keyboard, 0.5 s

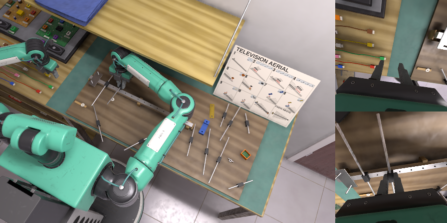R -184 1252 681, -10 97 -22, 90 -1 -43, 15. L -526 1221 722, 1 100 1, 89 0 -45, 40. Base. Camera 1343, 4 92 40, 100 -4 0

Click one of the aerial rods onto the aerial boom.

R> a39 f8 w15 e1 x15
